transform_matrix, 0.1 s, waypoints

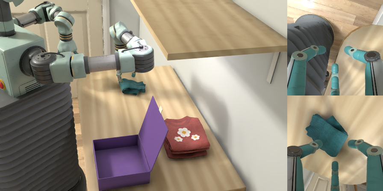R 465 -228 82, 9 -6 -99, -76 64 -11, 66, tips 0 -41 146, 36 21 146, -36 20 146. L 319 23 95, 0 0 -100, 99 15 0, 50, tips 0 33 147, 28 -17 146, -29 -17 147. Base. Camera -532 -1182 890, 64 53 -56, 66 -75 4
right matrix: -0.642 -0.762 0.089 0.465 -0.767 0.639 -0.064 -0.228 -0.008 -0.109 -0.994 0.082; gripper: 0.066; thumb: 0.000 -0.041 0.146; index: 0.036 0.021 0.146; middle: -0.036 0.020 0.146
left matrix: -0.149 0.989 -0.002 0.319 0.989 0.149 0.000 0.023 0.000 -0.002 -1.000 0.095; gripper: 0.050; thumb: 0.000 0.033 0.147; index: 0.028 -0.017 0.146; middle: -0.029 -0.017 0.147
base: 0.000 0.000 0.000

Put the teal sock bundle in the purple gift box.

right matrix: -0.604 -0.785 0.137 0.450 -0.797 0.596 -0.102 -0.210 -0.002 -0.171 -0.985 0.081; thumb: 0.000 -0.042 0.147; index: 0.036 0.020 0.146; middle: -0.036 0.021 0.146
left matrix: -0.149 0.989 -0.006 0.319 0.989 0.149 -0.002 0.022 -0.001 -0.006 -1.000 0.095; index: 0.029 -0.017 0.146; middle: -0.029 -0.017 0.146
